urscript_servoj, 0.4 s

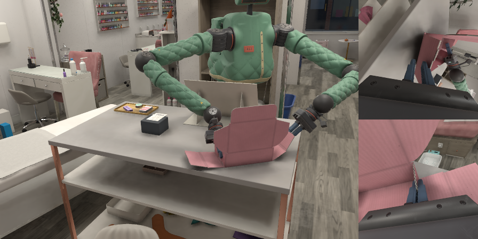R joints 77 69 -105 104 19 -39 82, 833 -504 43, 78 -7 -62, -9 -100 0, 2. L joints 68 22 -81 83 102 -49 43, 821 -166 83, -5 -75 -66, -5 -66 75, 17. Torso joints 723. Base. Camera 1911 -953 671, -91 22 -36, 25 97 -4
servoj([1.3436, 1.2124, -1.8240, 1.8191, 0.3341, -0.6765, 1.4343]) # right
rq_move(250) # right
servoj([1.1811, 0.3788, -1.4220, 1.4554, 1.7885, -0.8542, 0.7481]) # left
rq_move(217) # left
set_torso([0.723])
set_base([0.000, 0.000, 0.0000])

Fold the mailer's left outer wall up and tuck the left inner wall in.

servoj([1.3238, 1.2087, -1.8227, 1.8134, 0.3027, -0.6774, 1.4646]) # right
rq_move(255) # right
servoj([1.1900, 0.3133, -1.4078, 1.4310, 1.7727, -0.8417, 0.7878]) # left
rq_move(83) # left
set_torso([0.722])
